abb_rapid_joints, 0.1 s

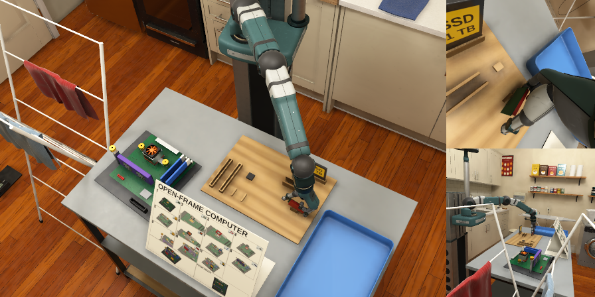R joints -35 78 40 50 -51, 633 383 45, 11 -50 -86, 15 86 -48, 58, tips 14 -6 124, 15 90 128, 6 43 74. Torso joints 750. Base. Camera 1396 553 1547, -50 -28 -82, -37 93 -9
MoveAbsJ [-35.1,77.6,39.6,50.4,-51.0], vmax, fine, tool0;
g_MoveTo 58.2;
Set_thumb [14.5,-6.4,124.0];
Set_index [15.2,90.5,127.7];
Set_middle [6.2,43.1,74.4];
Set_torso [749.8];
Set_base [0.0,0.0,0.0];

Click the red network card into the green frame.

MoveAbsJ [-35.1,76.3,40.5,51.2,-51.1], vmax, fine, tool0;
g_MoveTo 65.0;
Set_thumb [14.7,-6.0,123.9];
Set_index [16.1,108.1,122.7];
Set_middle [6.1,43.7,75.0];
